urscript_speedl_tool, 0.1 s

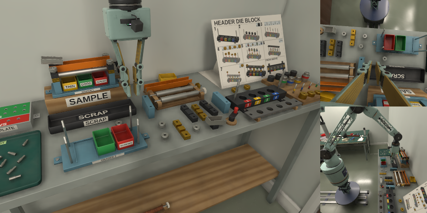R -81 350 627, 4 99 -11, -94 0 -35, 15. Base. Camera 472, 2 56 83, 100 -3 0

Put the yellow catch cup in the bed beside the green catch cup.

speedl(in_tool([-0.185, -0.201, 0.013, -0.01, -0.16, 0.10]), a=5)
rq_move(233)
set_base([0.000, 0.000, 0.00])
